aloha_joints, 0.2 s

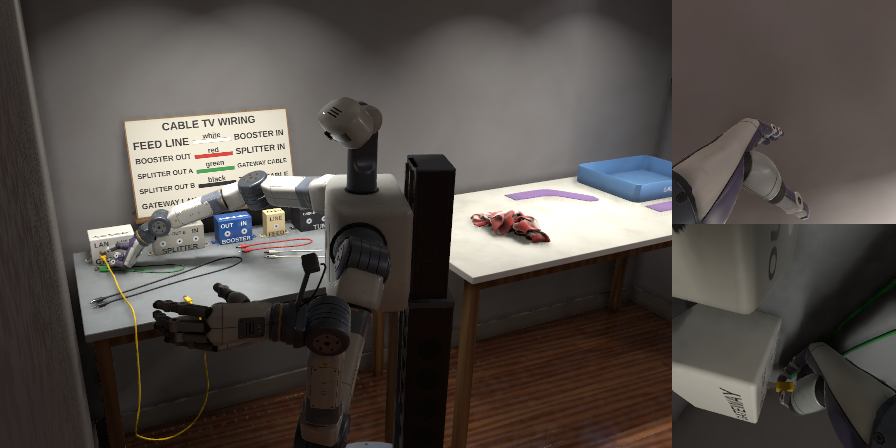R joints 80 44 -104 46 -84 19 12, 817 -479 42, 100 -9 -4, -3 11 -99, 0, tips 6 39 123, 17 60 126, 7 45 62, -10 43 55, -22 42 51. L joints 19 36 71 124 78 -90 69, 370 502 385, 75 -66 1, -66 -75 -9, 96, tips 15 12 123, 21 -106 124, 4 -106 125, -13 -107 122, -28 -104 102. Torso joints 588. Base. Camera 197 1399 849, -6 -93 -36, -100 6 0
[0.331, 0.621, 1.232, 2.172, 1.367, -1.570, 1.197, 1.00, 0.015, 0.012, 0.123, 0.021, -0.106, 0.124, 0.004, -0.106, 0.125, -0.013, -0.107, 0.122, -0.028, -0.104, 0.102, 1.399, 0.762, -1.813, 0.798, -1.465, 0.336, 0.211, 0.00, 0.006, 0.039, 0.123, 0.017, 0.060, 0.126, 0.007, 0.045, 0.062, -0.010, 0.043, 0.055, -0.022, 0.042, 0.051, 0.588, 0.000, 0.000, 0.000]

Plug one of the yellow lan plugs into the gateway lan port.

[0.331, 0.621, 1.232, 2.172, 1.367, -1.570, 1.197, 1.00, 0.015, 0.012, 0.123, 0.021, -0.106, 0.124, 0.004, -0.106, 0.125, -0.013, -0.107, 0.122, -0.028, -0.104, 0.102, 1.400, 0.762, -1.813, 0.798, -1.465, 0.336, 0.211, 0.00, 0.012, 0.050, 0.120, 0.018, 0.049, 0.123, 0.007, 0.045, 0.062, -0.010, 0.043, 0.055, -0.022, 0.042, 0.051, 0.588, 0.000, 0.000, 0.000]
